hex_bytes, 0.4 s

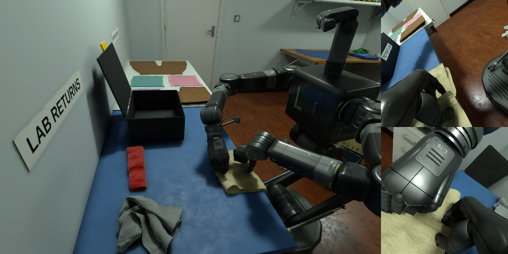R 155 564 585, 10 99 3, 19 1 -98, 12, tips 16 28 123, 17 65 124, 7 43 70, -10 40 62, -21 39 56. L 263 563 601, 11 99 1, 19 -1 -98, 13, tips 16 -26 123, 16 -65 124, 7 -44 66, -9 -41 59, -21 -40 53. Base. Camera 577, 3 53 84, 100 -5 0

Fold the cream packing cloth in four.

801800807800800800AC17F074B80C7EF8C680B8018008458027FE8107F87FF812800800800800800800AB17FC8A78138017428137F47FB8667FD8048587FB80F826800800800
